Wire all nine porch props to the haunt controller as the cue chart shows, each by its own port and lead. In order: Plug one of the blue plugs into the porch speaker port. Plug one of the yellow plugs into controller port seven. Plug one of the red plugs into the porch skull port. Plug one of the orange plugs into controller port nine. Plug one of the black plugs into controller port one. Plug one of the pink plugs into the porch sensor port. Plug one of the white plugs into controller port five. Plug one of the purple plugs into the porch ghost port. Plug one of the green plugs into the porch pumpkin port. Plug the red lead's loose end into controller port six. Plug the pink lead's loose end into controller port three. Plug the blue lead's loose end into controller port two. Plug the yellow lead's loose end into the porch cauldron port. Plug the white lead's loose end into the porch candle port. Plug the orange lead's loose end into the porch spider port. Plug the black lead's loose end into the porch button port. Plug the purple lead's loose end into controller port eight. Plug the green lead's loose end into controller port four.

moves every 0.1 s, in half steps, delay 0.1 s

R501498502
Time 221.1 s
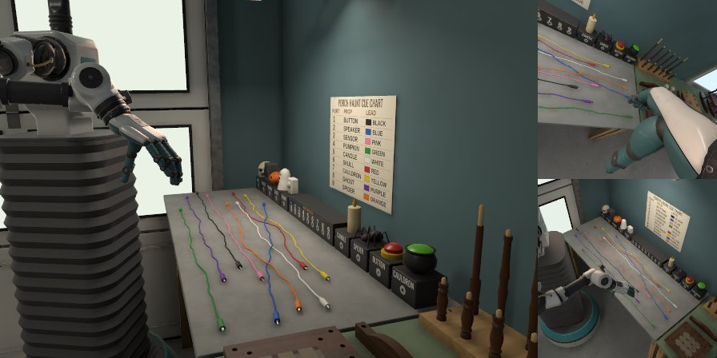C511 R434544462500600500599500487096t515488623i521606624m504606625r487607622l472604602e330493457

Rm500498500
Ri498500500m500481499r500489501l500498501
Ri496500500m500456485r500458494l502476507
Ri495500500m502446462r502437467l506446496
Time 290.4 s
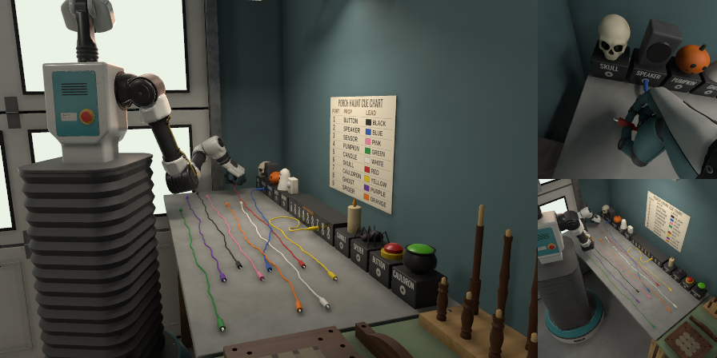C511 R457599702486593534599515501001t518535605i519557608m507545563r490542556l478541551e418573610

R501500513505538513500
R501498513507538515500
R501498513507538515500
R503498512507538515500
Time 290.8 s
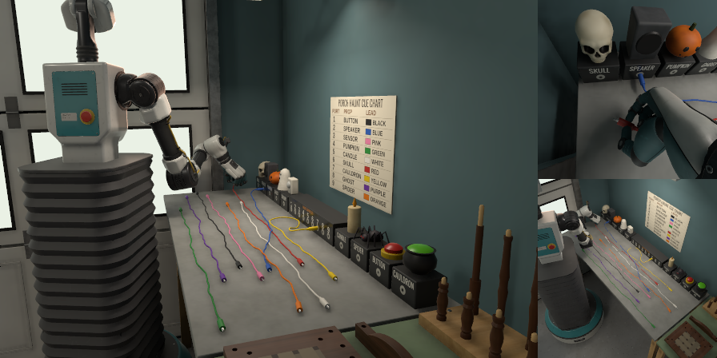C511 R458600706487589543593526474001t517535605i519557608m507545563r490542556l478541551e416571616

R501498513507538515500
R503500512507540515500
R501500513505540513500
R501500513505538513500
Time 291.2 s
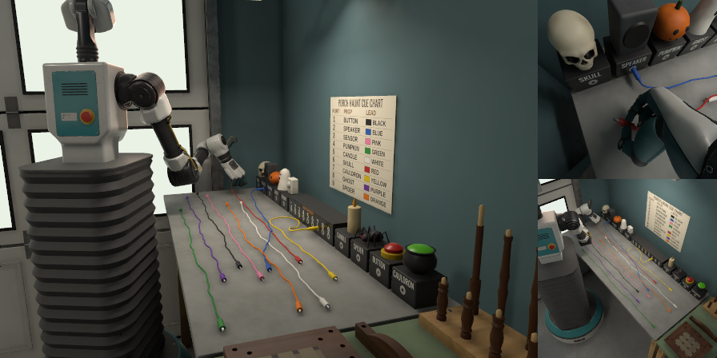C511 R459600709491586550580536452001t517535605i519557608m507545563r490542556l478541551e416569622

R501498513507538515500
R501498513507538515500
R501498513507538515500
R501498513508538514500
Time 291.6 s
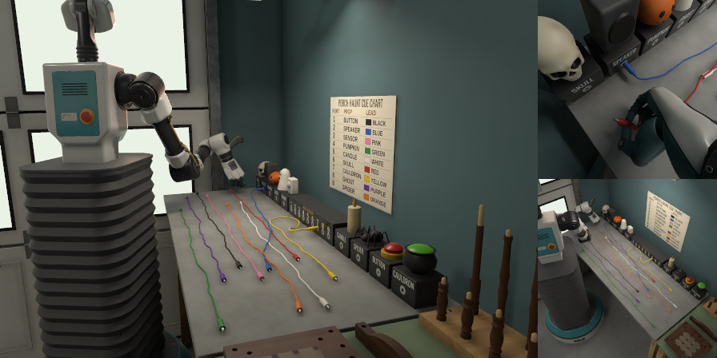C511 R460601712496583555562545436001t517535605i519557608m507545563r490542556l478541551e417566628

R501498513508538514500
R502500515507538515500
R506504517507538515500t502504499r500501499
R510508517505536513500
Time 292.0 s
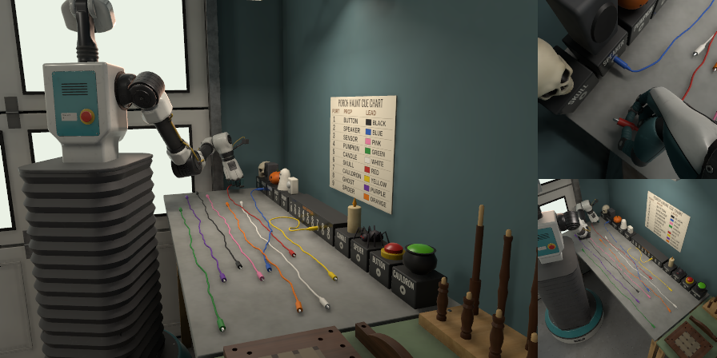C511 R460601715502581559542553426001t517535605i519557608m507545563r490542556l478541551e418563633

R518516515503524510500
R522518510503512505500
R516514504501504502500
hold
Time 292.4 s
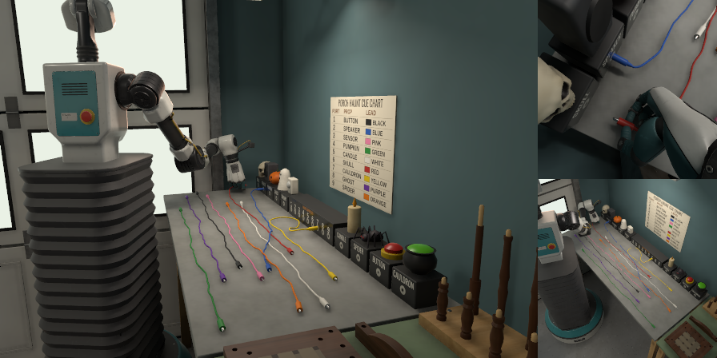C511 R464605718507580560524557422001t518535606i519557608m507545563r490543556l478541551e420559637

hold
hold
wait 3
R496496498
hold
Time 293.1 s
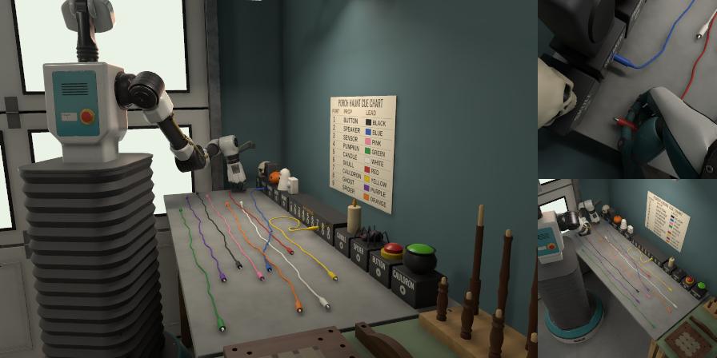C511 R465606718507580560524557421001t518535606i519557608m507545563r490543556l478541551e420558637

R498496497
hold
hold
R514496503501500497500
R530496508
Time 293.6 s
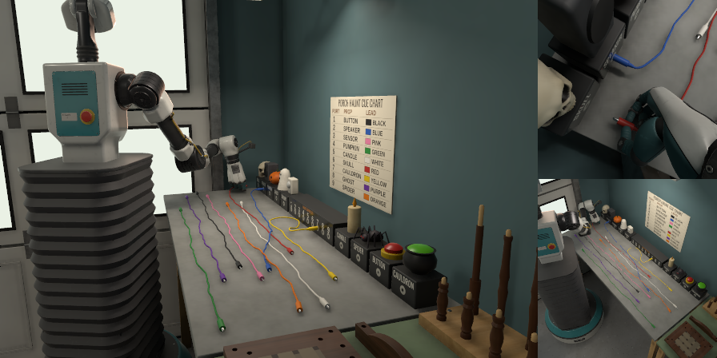C511 R465606718507580560524557421001t518535606i519557608m507545563r490543556l478541551e420559637

R541496510502498496500
R538496510
R529498506501498497500
R519494505
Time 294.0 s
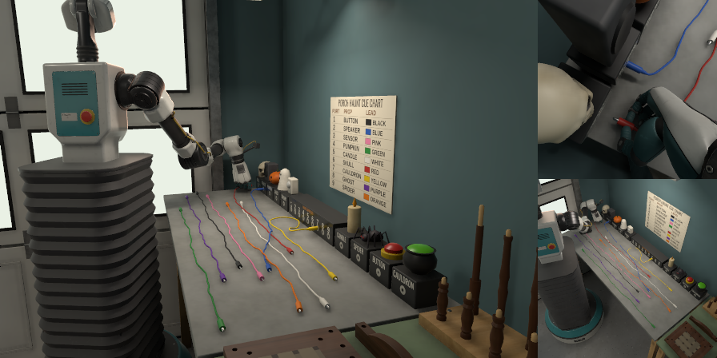C511 R472606720508579561526557422001t518535606i519557608m507545563r490543556l478541551e423555640

R513494502
R511494503
R510496501
R508496502
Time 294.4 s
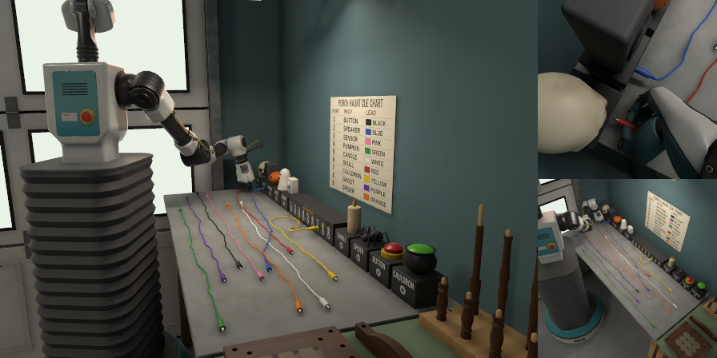C511 R475606721509579561526557422001t518535606i519557608m507545563r490543556l478541551e425553642

R507498500
R507496500
hold
Rt502505497i501495497
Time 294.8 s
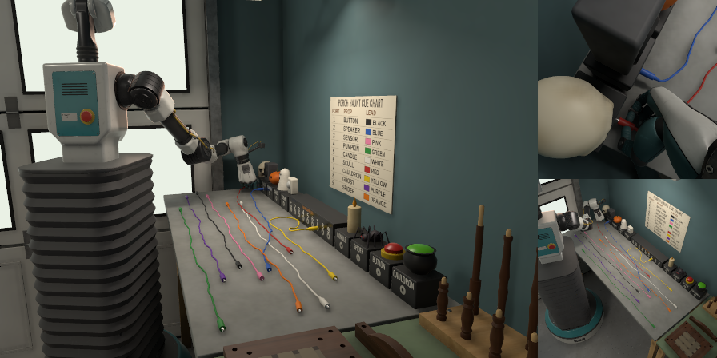C511 R477606722508579561526557422001t518535606i519557608m507545563r490543556l478541551e426552643

Rt502507497i501494496
Rt502508497i501493496
Rt502508496i501492495
Rt503515492i503486491m500500501r500500501
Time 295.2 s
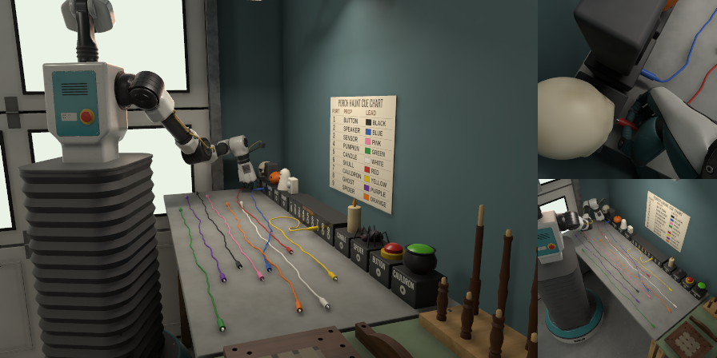C511 R477606722508579561526557422000t518535605i519556607m507545563r490543556l478541551e426551643

Rt504523486i505479485
R502494499500502500500t504523485i505479484
R504494500500506500500t504524484i505478484m500500499r500501499
R507492500500508500500
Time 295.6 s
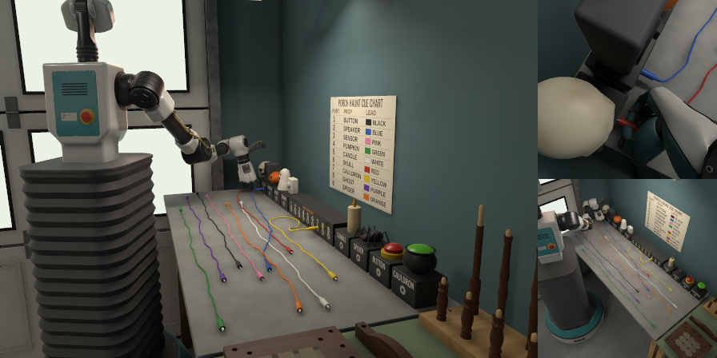C511 R477606722509579561526557422000t518536605i519556607m507545564r490542557l478541551e426551643

R510492501502508499500
R510492501502506499500
R513492502499506498500
R513490502499506498500
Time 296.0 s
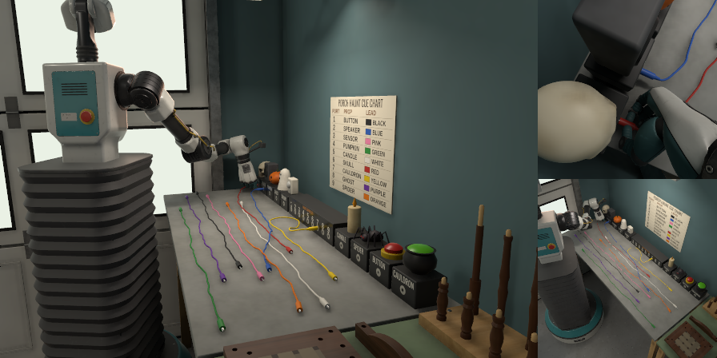C511 R478606722511579561522557421000t517537605i519556608m507545563r490543556l478541551e426550644

R510488501
R507488500502502499500
R508490502
R508492502
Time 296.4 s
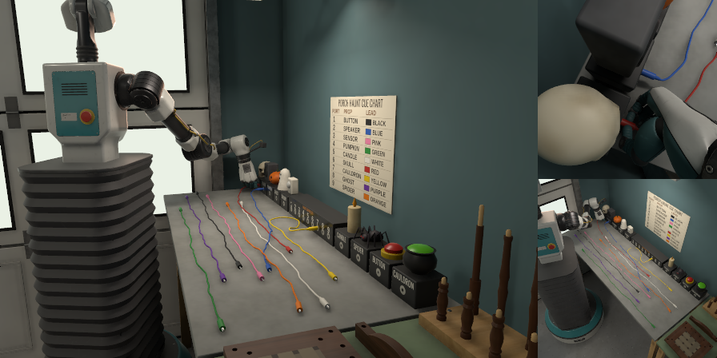C511 R479605723513579560520557420000t517537605i519556608m507545563r490543556l478541551e426549646

R510494501
R512494500
R512492497
R512490497
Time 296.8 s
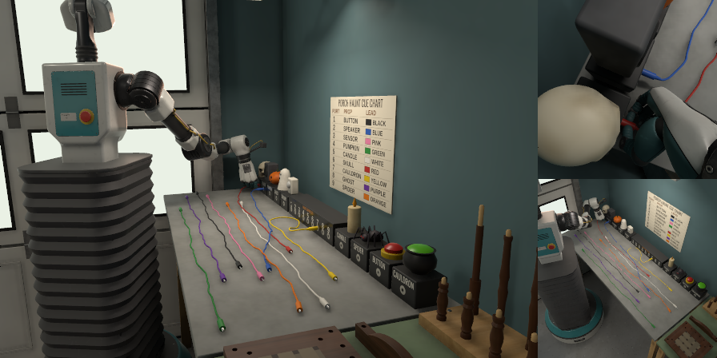C511 R479606723513579560520557421000t517537605i519556608m507545563r490543556l478541551e426548646

R513490499
R513490502
hold
hold
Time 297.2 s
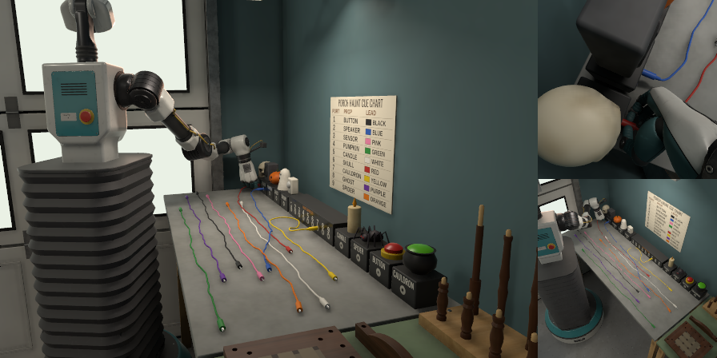C511 R479605723513579560520557420000t516537605i519556608m507545563r490543556l478541551e426548646

R509492499500498500500t505518489i504481488
R503494498500496500500t502507497i501493497
R500496496501494502500t500499500i500501500
R498498497501494502500t500497500i500503500
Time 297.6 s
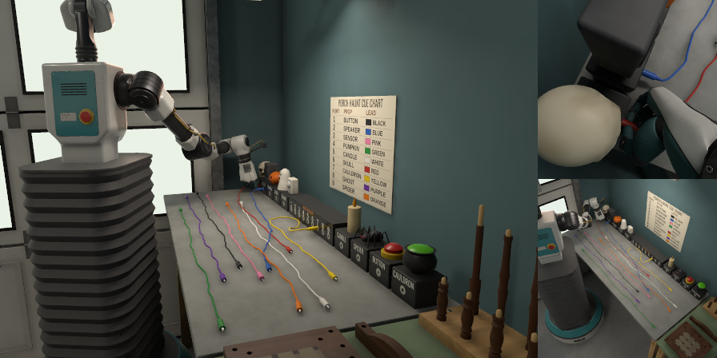C511 R479605723512579560521557421000t516537606i518556608m507545563r490543556l478541551e426548646

R497498495t500495501i500504499
R494496494498496501500t501493501i499507499m500499505r500498503l500499502
R489484493t501493502i499505500m500498507l500498505
R483472494t501498500m500499507r500498506l500499504
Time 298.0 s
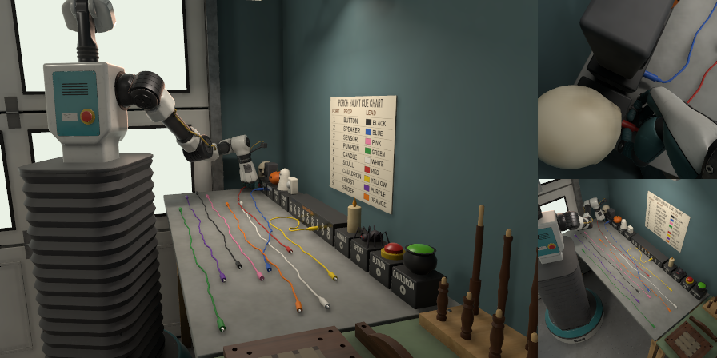C511 R479606722509579560522557421007t516531606i518562607m507544564r490543557l478541552e427549644

R477468493t501501499m500500506r500500504
R468470489r500500503l501500502
R454472486t500501500m500501503r500500502
R443476483t500501500r500500502l500500502
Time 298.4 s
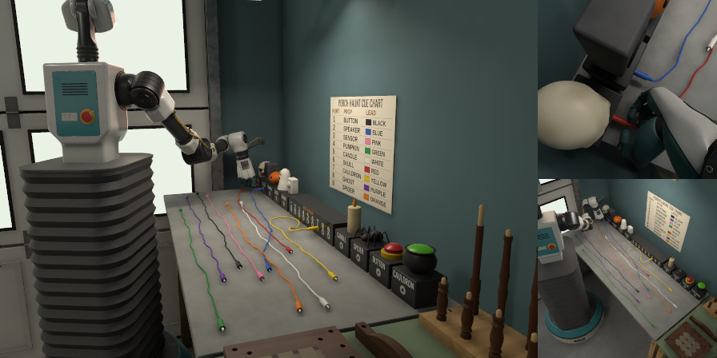C511 R476602721509579560523557421010t517529606i518564608m507543572r490541562l478540556e426552642

R447480485r500500502l500500502
R460484487r500500502
R477490493
Rr500499501l501500501
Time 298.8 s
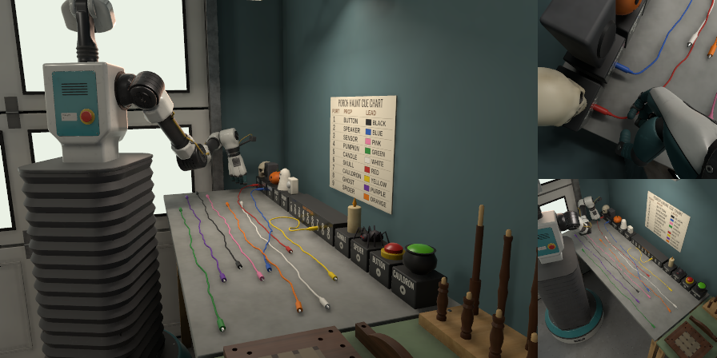C511 R465597718509579560523557421010t517530606i518565608m507544574r490541565l478540559e421558638

hold
R499496498
hold
R496496493501494497500
R493496485499482494500
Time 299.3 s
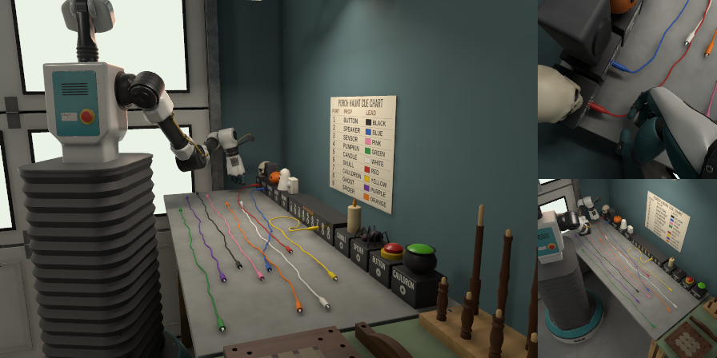C511 R464597718509579560523557421009t517530606i518565608m507544574r490540566l479540559e421558638

R492496479499472491500
R492496475498464489500
R491498473498462489500
R491498473497460488500
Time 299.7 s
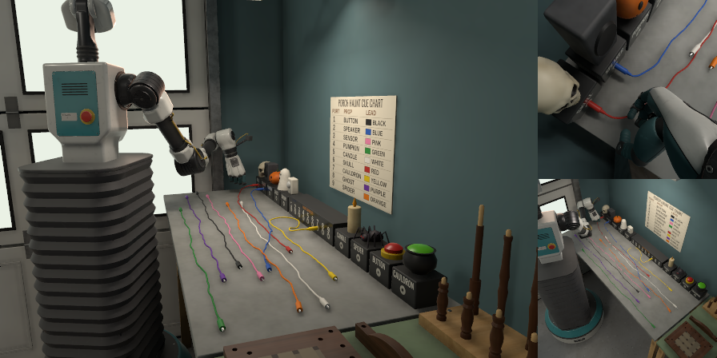C511 R463597715503579561538555426009t517530606i518565608m507544574r490540566l479540559e421562633

R489496474497460488500
R489496474497460488500
R489496474498460489500
R491496473500460488500
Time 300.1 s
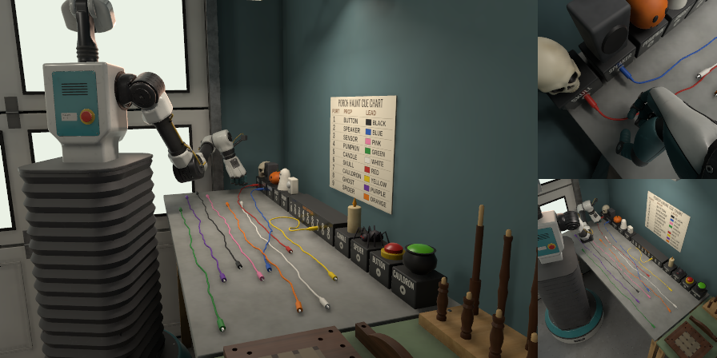C511 R461597710493581559561550438009t517530606i518565608m507544574r490540566l479540559e421566624

R490496476500464488500
R492496479499470491500
R493496485499478494500
hold
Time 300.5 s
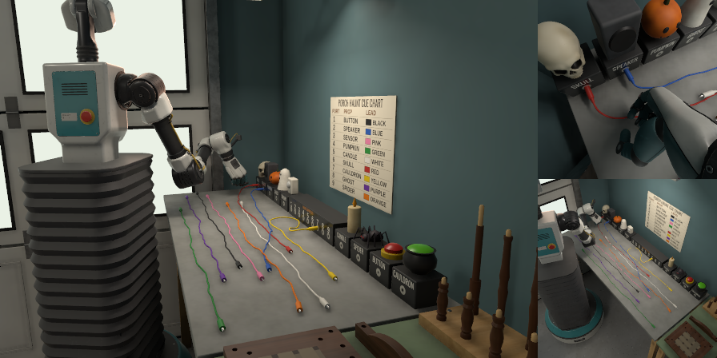C511 R459597705485582555577545455009t517530606i518565608m507544574r490540566l479540559e422570616

hold
hold
B499500499
B492502489
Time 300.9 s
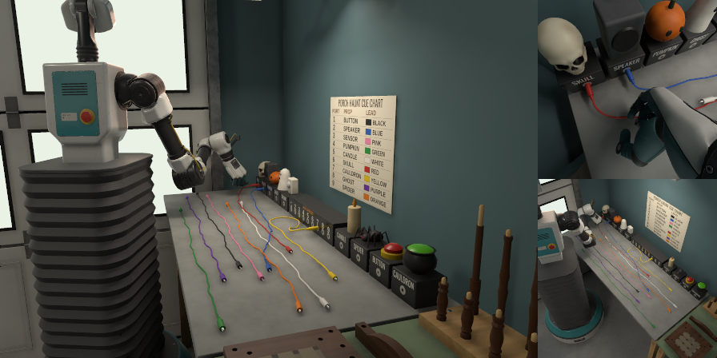C511 R459597704483582554580543459009t517530606i518565608m507544574r490540566l479540559e422570615

B480506472
B469509458
B466510453
B472508462
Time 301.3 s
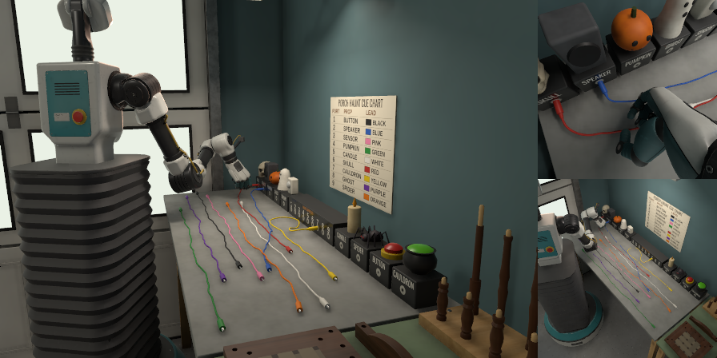C511 R466597686488582555576543452009t517530606i518565608m507544574r490540566l479540560e422570602

B485505479
hold
hold
hold
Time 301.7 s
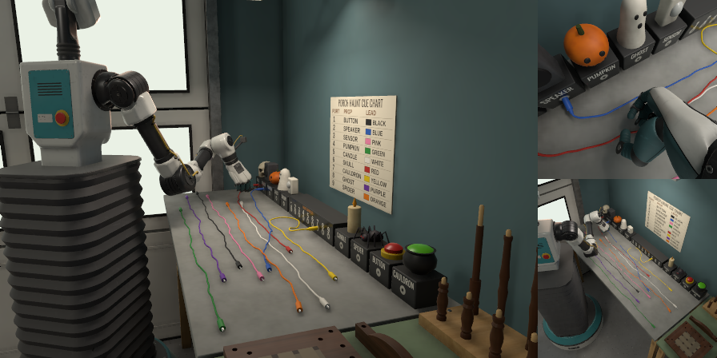C511 R468596672491582557573544448009t517530606i518565608m507544574r490540566l479540560e419570590

hold
hold
hold
hold
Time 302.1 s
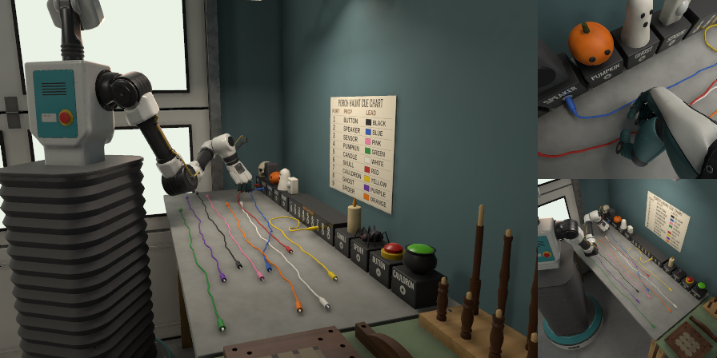C511 R468597674491582556573544448009t517530606i518565608m507544574r490540566l479540560e420570591

hold
hold
hold
R491498489497488495500
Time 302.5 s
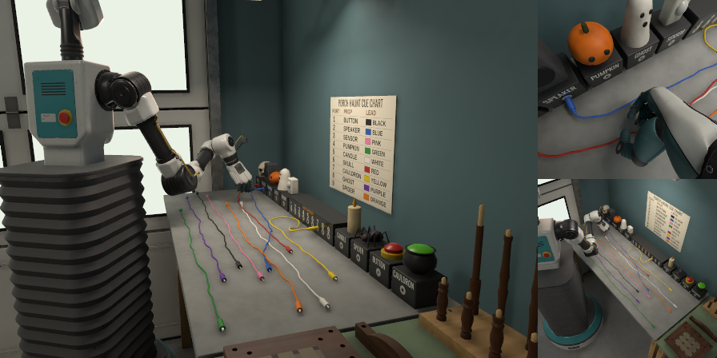C511 R468597674491582556573544448009t517530606i518565608m507544574r490540566l479540560e419570591

R484498477496476489500
R479500468493468485500
R478500467493464485500
R478502467493462485500
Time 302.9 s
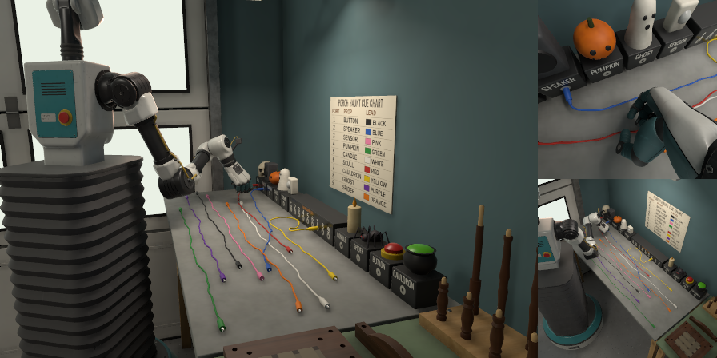C511 R466598670488585552583537459009t517530606i518565608m507544574r490540566l479540560e418572586

R478502467492462484500
R478502467492462484500
R477502469492464484500
R477502469492464484500
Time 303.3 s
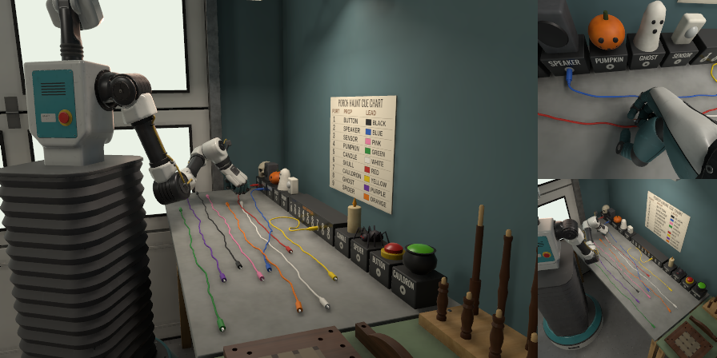C511 R462599664485588545594527478009t517530606i518565608m507544574r490540566l479540560e416574576

R476502468491462485500
R476502468491462485500
R477502469492462484500
R477502469492462484500
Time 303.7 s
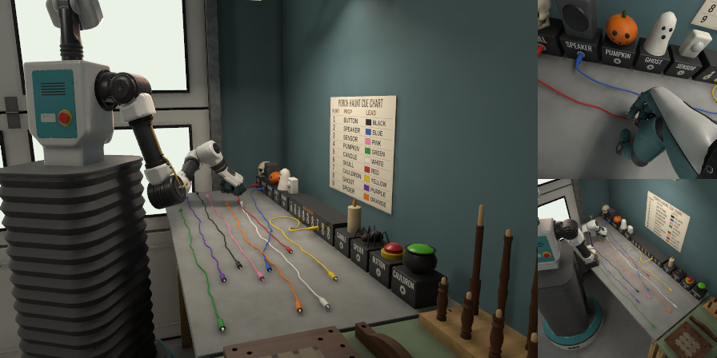C511 R458600657485592536599516501009t517530606i518565608m507544574r490540566l479540560e414575567

R476502468492462484500
R476502468493464485500
R477502469493464485500
R479502473493468488500
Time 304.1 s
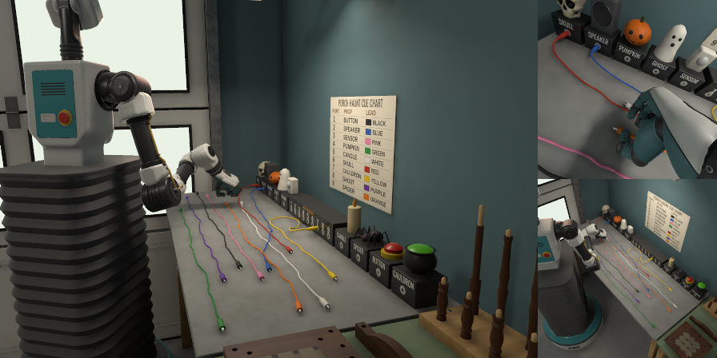C511 R453601650487595527596505528009t517530606i518565608m507544574r490540566l479540560e413574556

R482502478494474490500
R490500487
R495498496
hold
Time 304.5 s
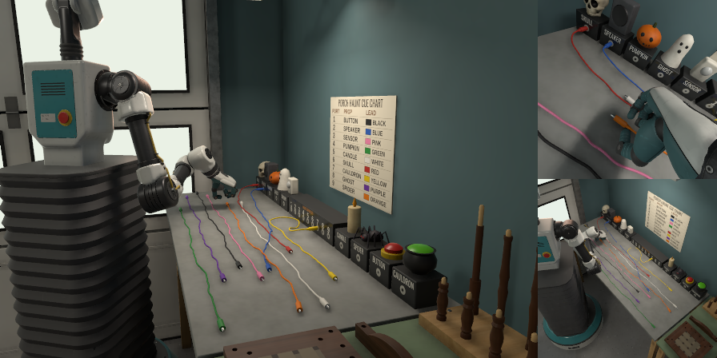C511 R451602646490597522591500542009t517530606i518565608m507544574r490540566l479540560e413573549

R498498501500500500500
hold
R502504503
R511514510500504500500
R514522512500506500500
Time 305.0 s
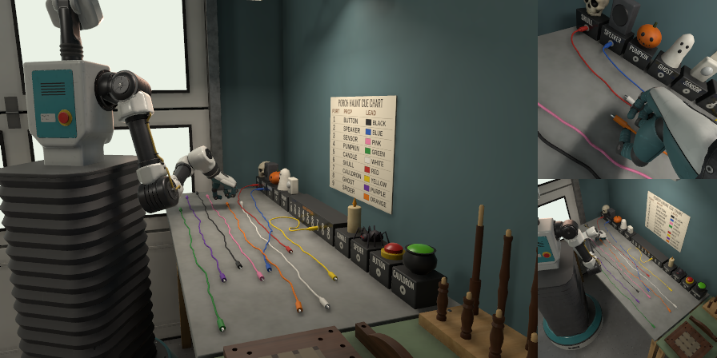C511 R451602646489597522591500542009t517530606i518565608m507544574r490540566l479540560e413573549

R512526512
R504526507
R500522504
R498520501
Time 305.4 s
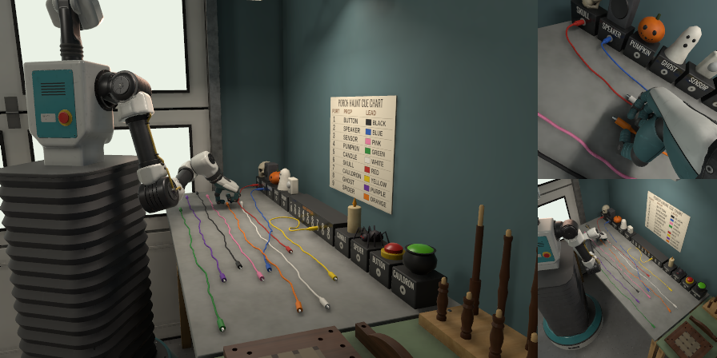C511 R454608648490597522592501540009t517530606i518565608m507544574r490540566l479540560e412573551

R500516500
R499510498
hold
hold
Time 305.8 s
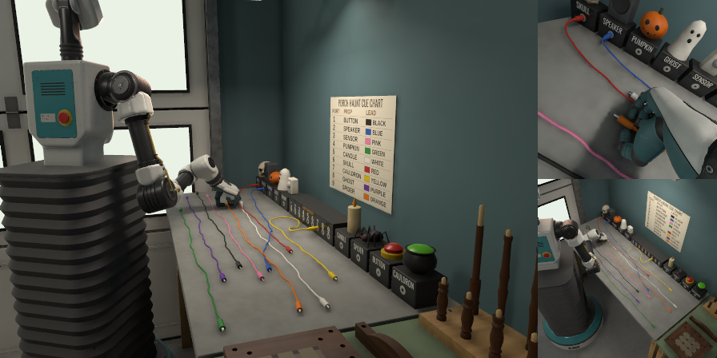C511 R454610648490597523592500539009t518530606i518564608m507544574r490540566l479540560e411574551

Rt500504500i501495500
hold
R498502501
Rt500502500i500495500
Rt500502501
